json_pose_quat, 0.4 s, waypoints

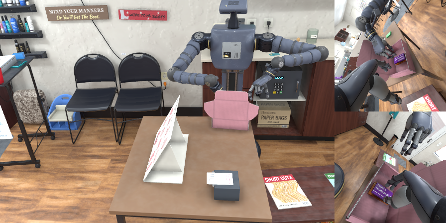R 485 24 896, 1 0 -100, -2 100 0, 27, tips 15 26 126, 27 69 128, 7 67 127, -9 40 64, -21 39 58. L 435 200 971, 24 9 -97, -36 93 0, 87, tips 15 5 125, 23 -97 126, 6 -97 125, -10 -40 66, -21 -39 60. Base. Camera 2126 163 1828, -83 -27 -49, -27 96 -6
{"right": {"position": [0.485, 0.024, 0.896], "rotation": [0.006, -0.010, 1.000, 0.000], "gripper": 0.027, "thumb": [0.015, 0.026, 0.126], "index": [0.027, 0.069, 0.128], "middle": [0.007, 0.067, 0.127], "ring": [-0.009, 0.040, 0.064], "little": [-0.021, 0.039, 0.058]}, "left": {"position": [0.435, 0.200, 0.971], "rotation": [0.128, -0.180, 0.975, 0.023], "gripper": 0.087, "thumb": [0.015, 0.005, 0.125], "index": [0.023, -0.097, 0.126], "middle": [0.006, -0.097, 0.125], "ring": [-0.010, -0.040, 0.066], "little": [-0.021, -0.039, 0.060]}, "base": [0.000, 0.000, 0.000]}

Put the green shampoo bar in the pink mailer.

{"right": {"position": [0.488, -0.139, 0.916], "rotation": [0.004, 0.009, 1.000, 0.001], "gripper": 0.066, "thumb": [0.015, 0.006, 0.125], "index": [0.024, 0.087, 0.125], "middle": [0.007, 0.088, 0.126], "ring": [-0.009, 0.040, 0.066], "little": [-0.020, 0.039, 0.060]}, "left": {"position": [0.435, 0.200, 0.972]}}
